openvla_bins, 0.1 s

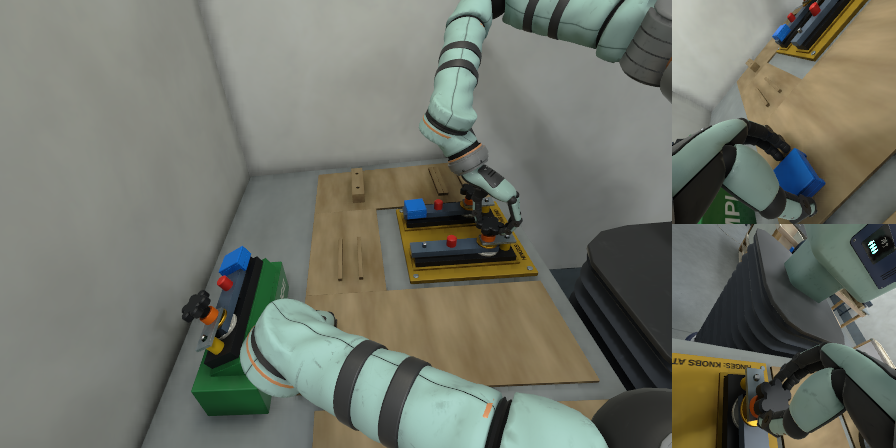R 280 -2 642, 11 79 61, 71 36 -60, 33, tips 13 16 105, 20 61 105, 6 61 105. L -12 199 534, 11 79 60, -4 61 -79, 53, tips 13 -6 105, 20 -72 105, 5 -72 105. Base. Camera 501, -11 -79 -60

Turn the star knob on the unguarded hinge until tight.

127 128 128 133 160 152 57 128 128 128 128 128 128 128 128 128 128 128 128 128 128 128 171 128 128 128 128 128 128 128 128 128 128 128 128
